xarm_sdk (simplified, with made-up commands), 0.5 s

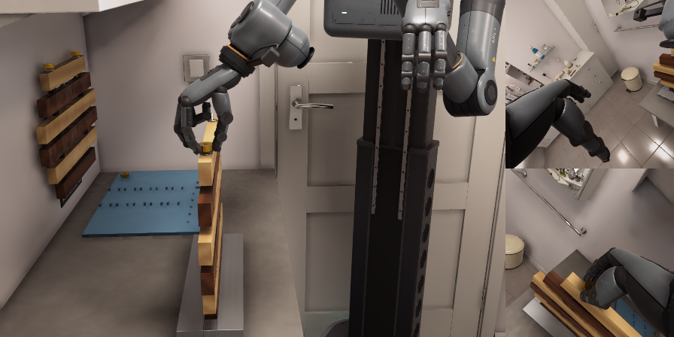R 702 -74 354, 0 0 -100, 68 -73 0, 17, tips 17 29 124, 25 62 125, 6 64 125, -13 40 59. L 509 217 464, 0 0 -100, -94 -33 0, 96, tips 17 13 122, 29 -106 123, 6 -107 125, -18 -107 121. Camera 1424 490 627, -79 -51 -33, -54 84 -2
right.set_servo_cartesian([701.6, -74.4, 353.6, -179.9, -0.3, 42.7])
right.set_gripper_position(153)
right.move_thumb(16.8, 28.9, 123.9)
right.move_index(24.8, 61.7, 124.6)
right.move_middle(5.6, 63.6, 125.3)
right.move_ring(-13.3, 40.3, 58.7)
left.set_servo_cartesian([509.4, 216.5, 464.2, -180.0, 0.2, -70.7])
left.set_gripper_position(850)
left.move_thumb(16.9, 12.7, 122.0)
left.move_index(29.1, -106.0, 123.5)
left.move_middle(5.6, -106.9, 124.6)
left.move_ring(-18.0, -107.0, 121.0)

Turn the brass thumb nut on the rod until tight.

right.set_servo_cartesian([699.5, -74.3, 352.4, -179.8, 0.2, 32.8])
right.set_gripper_position(20)
right.move_thumb(18.5, 43.7, 120.1)
right.move_index(23.8, 55.7, 122.8)
right.move_middle(5.6, 54.6, 122.2)
right.move_ring(-13.4, 43.2, 56.1)
left.set_servo_cartesian([508.9, 216.2, 464.0, -180.0, 0.2, -70.7])
